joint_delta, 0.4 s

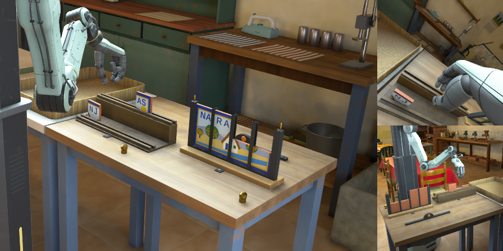R joints -27 15 111 -28 -96 32, 604 165 188, 3 -7 -100, 96 -29 5, 24, tips 19 35 149, 31 78 150, 8 78 150, -14 48 80. Torso joints 712. Base. Camera -867 -949 718, 83 44 -35, 49 -87 7

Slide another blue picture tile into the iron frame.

R430517382473557610499t500500500i500500500m499501500r500500500 B500500500
